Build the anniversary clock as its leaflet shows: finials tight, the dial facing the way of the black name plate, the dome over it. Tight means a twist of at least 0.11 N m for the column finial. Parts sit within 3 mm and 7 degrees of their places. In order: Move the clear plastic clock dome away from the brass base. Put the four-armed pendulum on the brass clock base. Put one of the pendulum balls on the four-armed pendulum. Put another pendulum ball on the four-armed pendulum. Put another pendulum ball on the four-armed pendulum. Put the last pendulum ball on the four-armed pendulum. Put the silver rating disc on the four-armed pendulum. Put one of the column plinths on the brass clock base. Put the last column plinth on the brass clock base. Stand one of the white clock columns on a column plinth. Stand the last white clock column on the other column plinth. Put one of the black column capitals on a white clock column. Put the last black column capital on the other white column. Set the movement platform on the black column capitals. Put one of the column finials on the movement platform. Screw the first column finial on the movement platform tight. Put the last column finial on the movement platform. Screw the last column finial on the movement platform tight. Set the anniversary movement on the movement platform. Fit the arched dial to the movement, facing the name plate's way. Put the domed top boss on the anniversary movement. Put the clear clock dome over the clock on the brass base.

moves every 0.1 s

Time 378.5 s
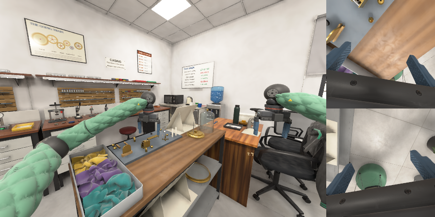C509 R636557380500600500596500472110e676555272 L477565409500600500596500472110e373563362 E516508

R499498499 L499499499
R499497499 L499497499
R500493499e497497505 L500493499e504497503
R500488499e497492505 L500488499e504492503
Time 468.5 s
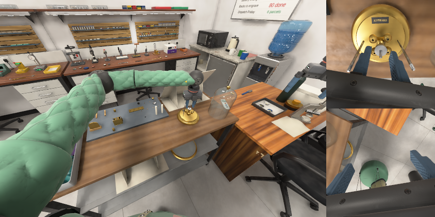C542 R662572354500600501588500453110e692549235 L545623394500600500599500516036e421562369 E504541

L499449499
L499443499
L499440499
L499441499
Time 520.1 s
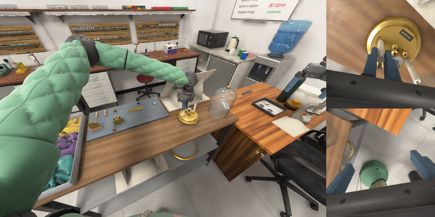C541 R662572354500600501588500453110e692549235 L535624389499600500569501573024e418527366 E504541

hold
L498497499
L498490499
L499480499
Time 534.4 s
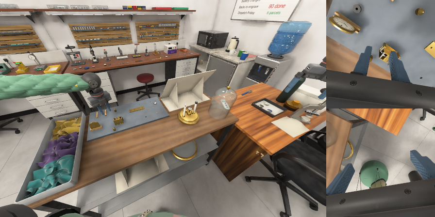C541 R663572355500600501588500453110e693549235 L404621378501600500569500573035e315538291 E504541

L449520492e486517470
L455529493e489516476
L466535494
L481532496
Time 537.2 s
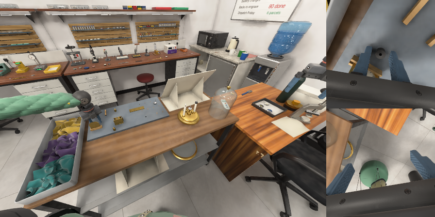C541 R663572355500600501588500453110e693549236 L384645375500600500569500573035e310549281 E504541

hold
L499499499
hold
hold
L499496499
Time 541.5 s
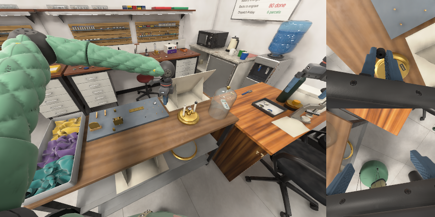C541 R663572354500600501588500453110e692549235 L503609386500600500534500594018e384522355 E504541

L552491504500495500500e555498520
L553491505500495500500e556498518
L551494505500495499500e554502516
L546498504501495499500e549504513
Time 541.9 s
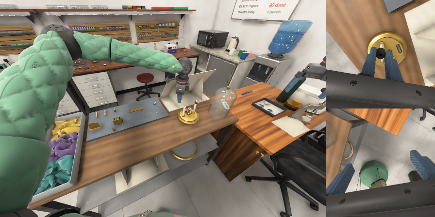C541 R662572354500600501588500453110e692549235 L527606389500600499526501597018e405520362 E504541

L530505503501496499500
L513509501
L502507499
hold
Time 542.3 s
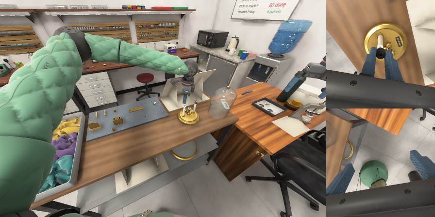C542 R662572354500600501588500453110e692549235 L533609389500600500523500597018e412521364 E504541

hold
hold
hold
hold
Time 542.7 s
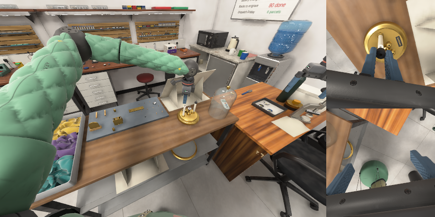C541 R662572354500600501588500453110e692549235 L534609389500600500523500597018e413521364 E504541

hold
hold
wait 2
L498498499
hold
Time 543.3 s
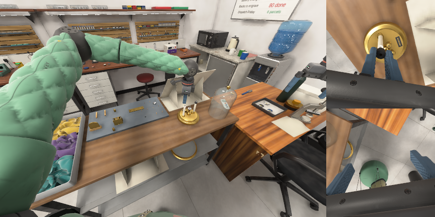C541 R662572354500600501588500453110e692549235 L533609389500600500523500597018e413521364 E504541

hold
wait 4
L502500499
L505502498
L504503498
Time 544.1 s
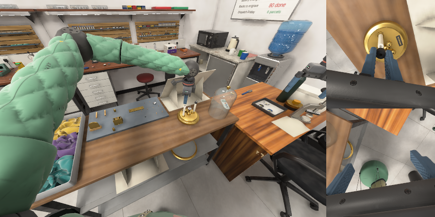C541 R662572354500600501588500453110e692549235 L535610389500600500524500597018e414522364 E504541

L502503499
L500503499
L499503499
L498504499
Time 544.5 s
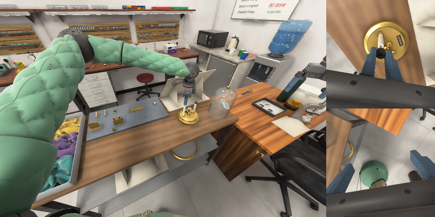C541 R662572354500600501588500453110e692549235 L535612389500600500523500597018e415523365 E504541

L498505499
L499510499
L499514499
L499513499
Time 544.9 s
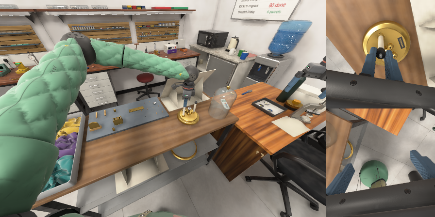C541 R662572354500600501588500453110e692549235 L535617389500600500523500597018e415525365 E504541

L499507499
L499503499
hold
hold
hold
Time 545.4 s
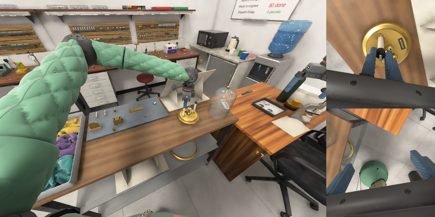C541 R662572354500600501588500453110e692549235 L535618389500600500523500597018e415527366 E504541

L499499499500500500514
L499499499500500500511
hold
hold
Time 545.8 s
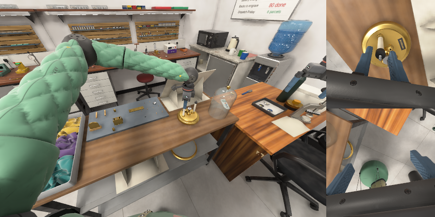C541 R662572354500600501588500453110e692549235 L535619389500600500523500597032e415527366 E504541

L498497498
L497489499500499500500
L493480500
L477475505500496500500
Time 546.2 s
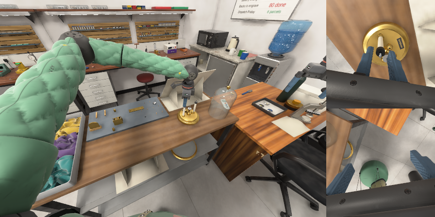C541 R662572354500600501588500453110e691549235 L533614389500600500522500597029e414525365 E504541

L459477509500493500521e470491492
L447484512500491500500e461492489
L443492512500491500500e459498488
L444497512500491500500e461503488
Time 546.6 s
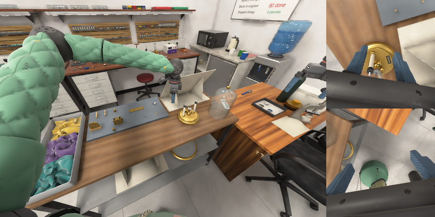C541 R662572354500600501588500453110e692549235 L515609394500600500511500599050e397521360 E504541

L443498513500490500500e462504487
L443499513500490500500e462506486
L444499512500491500500e464506485
L442499513500491501500e465506484
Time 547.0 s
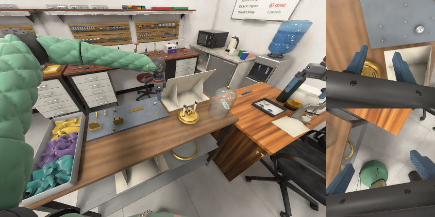C541 R663572354500600501588500453110e692549235 L489609401501600500496500600050e378521352 E504541

L444500513500491501500e468506484
L442504513500491500500e468508483
L443508513500491500500e471509484
L445514512500490500500
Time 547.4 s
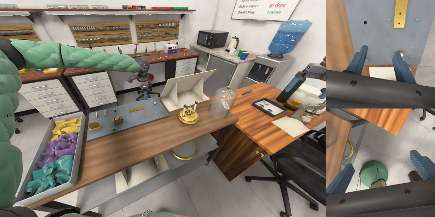C541 R663572354500600501588500453110e692549235 L466611407500600500483500599050e362523344 E504541

L448520512500489500500
L453530510500489500500
L460538509500490501500
L472545505500492501500e497521502
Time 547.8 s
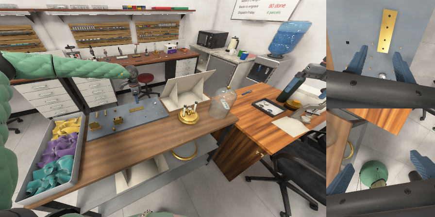C541 R663572354500600501588500453110e693549235 L449625412500600500468500595050e352531338 E504541

L482547504501493500500e501521505
L491538501501495500500e506518508
L496526500
L499512499500499500500
